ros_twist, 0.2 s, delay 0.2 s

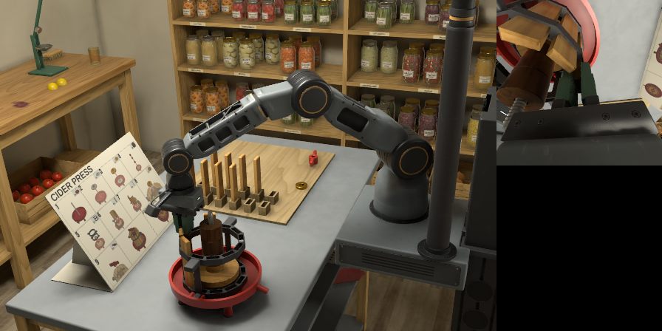R 521 337 187, 0 0 -100, 100 0 0, 9. Base. Camera -177 1420 971, 39 -81 -44, -91 -41 -5

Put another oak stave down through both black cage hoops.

twist: {linear: {x: 0.000, y: 0.000, z: 0.000}, angular: {x: 0.00, y: 0.00, z: 0.00}}
gripper: {position: 0.024}
cmd_vel: {linear: {x: 0.000, y: 0.000}, angular: {z: 0.00}}
